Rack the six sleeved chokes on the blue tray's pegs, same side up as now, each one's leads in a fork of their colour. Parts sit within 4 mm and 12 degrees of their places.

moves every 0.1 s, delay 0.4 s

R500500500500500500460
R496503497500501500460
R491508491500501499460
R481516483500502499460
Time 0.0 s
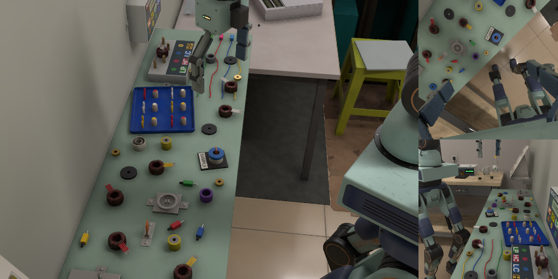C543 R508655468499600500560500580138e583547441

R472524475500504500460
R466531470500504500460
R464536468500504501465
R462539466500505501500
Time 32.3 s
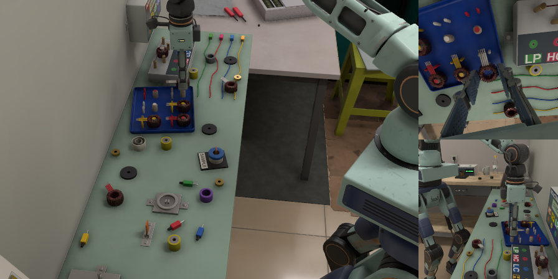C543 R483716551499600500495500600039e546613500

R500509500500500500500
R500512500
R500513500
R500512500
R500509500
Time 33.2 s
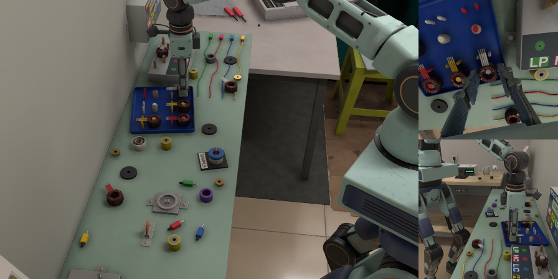C543 R483723551500600500494500600039e545618500

R500500500500500500511
hold
hold
hold
R500497500
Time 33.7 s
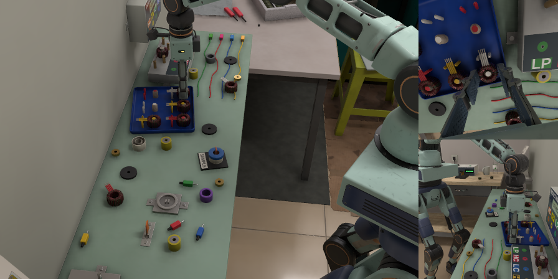C543 R483724551500600500494500600039e545619500

R500490500
R504482501500503500500
R511476502500508500500
R524478506500518500500
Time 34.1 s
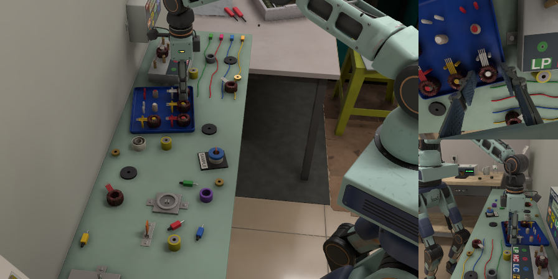C543 R483724551500600500494500600050e545619500

R540486509500531500500
R552495512500540500500
R557500513499544499500
R554503512499542499500
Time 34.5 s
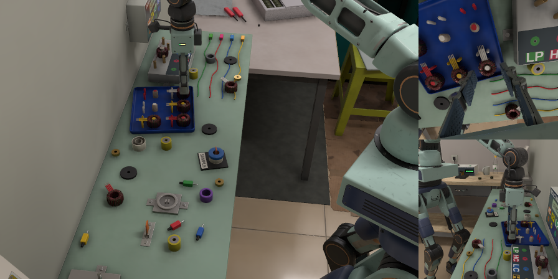C543 R485718552500600500500500600050e547612500

R543505510500534500500
R529505506500523500500
R514504503500511499500
hold
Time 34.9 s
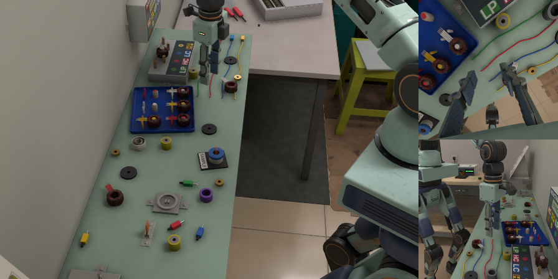C543 R505714557500600500553500585050e556599501

hold
hold
R500501500
hold
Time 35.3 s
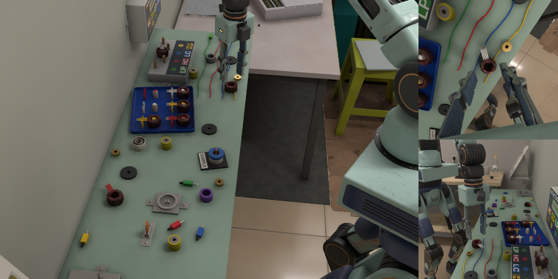C543 R519716560499600500580500560050e561595502

hold
R500504500
R500509500500499500500
R499515500
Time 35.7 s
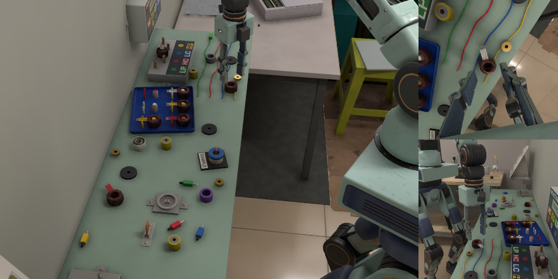C543 R519716560500600500580500561050e560595502

R499518500
R500516501
R500512500
R500506500
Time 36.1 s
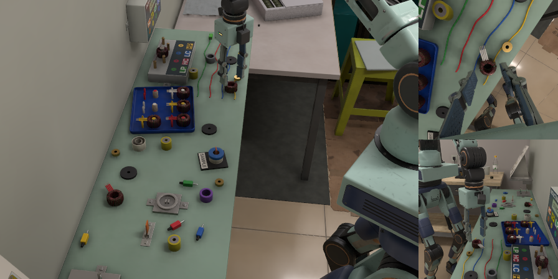C543 R519719560500600500579500561050e560596502

hold
hold
hold
R500500500500500500460
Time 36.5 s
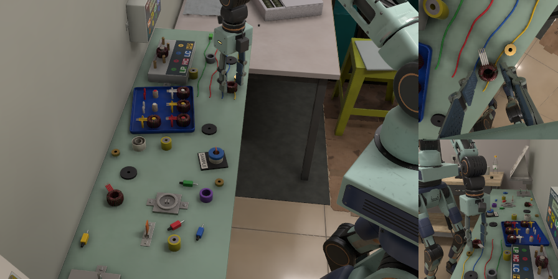C543 R518725560500600500579500561050e559601504

R500500500500500500460
R500500500500500500460
R500500500500500500460
R500500500500500500490
R500500500500500500490
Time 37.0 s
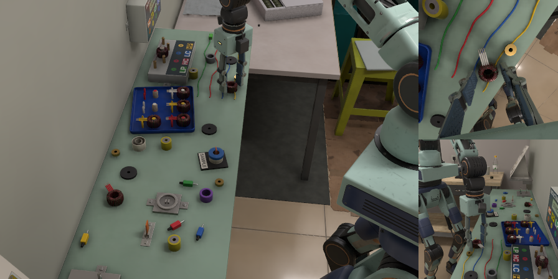C543 R518726560500600500579500561047e559601504

R500496500500500500490
R500489500
R498479499500499500500
R495470498500497500500e506483495
R484469493500492500500
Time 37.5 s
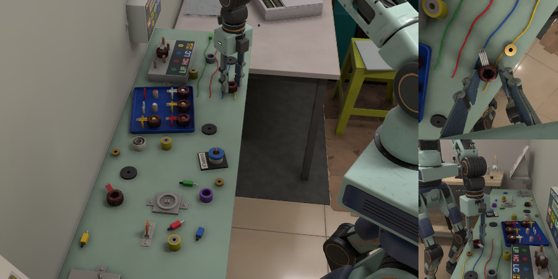C543 R518726560500600500579500561039e559601504

R470473487499485500500
R456483480500478500500
R448493476500474500500
R444500474500472500500
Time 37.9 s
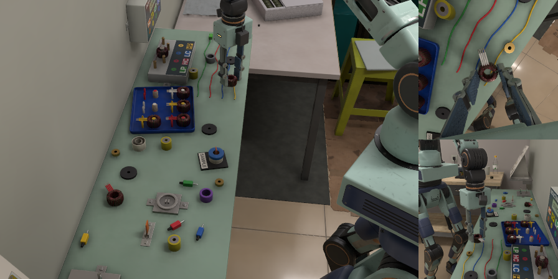C543 R517718559500600500578500563039e560596502

R443504474500472500500
R444507475500472501500
R445509475500472501500
R450511477500475501500
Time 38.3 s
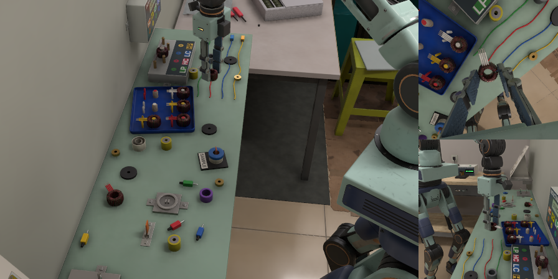C543 R500709551500600500555500583039e554595498

R460511482500481501500
R475509489500488501500
R487506495500494501500
R496503499
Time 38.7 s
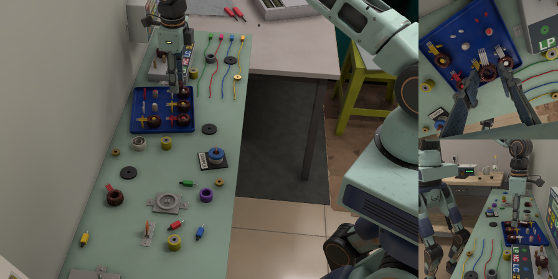C543 R476712540501600500515500599039e542608494

hold
hold
hold
hold
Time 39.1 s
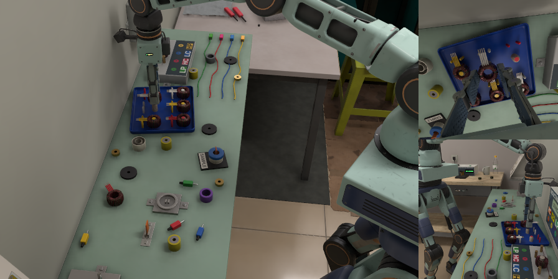C543 R463716534501600500495500600039e534620490

R500502501500499500500
R500505501
R500509500
R500511500
R500513500
